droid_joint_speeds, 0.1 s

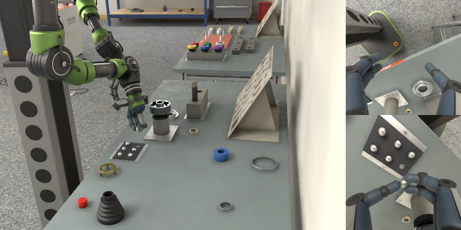R joints -62 -14 91 -34 -97 -59, 244 -38 67, 0 1 -100, -55 84 1, 6, tips 0 -14 128, 12 10 131, -12 9 130. L joints -58 -51 114 -39 -79 -60, 135 260 101, 0 0 -100, 65 76 0, 87, tips 0 53 145, 12 -51 147, -12 -51 147. Torso joints 837. Base. Camera 523 -1303 706, -11 91 -41, 99 9 -5

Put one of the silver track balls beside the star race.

[-0.01, 0.22, 0.35, -0.15, -0.29, -0.58, 1.00, 0.000, 0.000, 0.000, 0.000, 0.000, 0.000, 0.000, 0.000, 0.000, 0.00, 0.00, 0.00, 0.00, 0.00, 0.00, 0.31, 0.000, 0.000, 0.000, 0.000, 0.000, 0.000, 0.000, 0.000, 0.000, 0.000, 0.000, 0.000, 0.00]
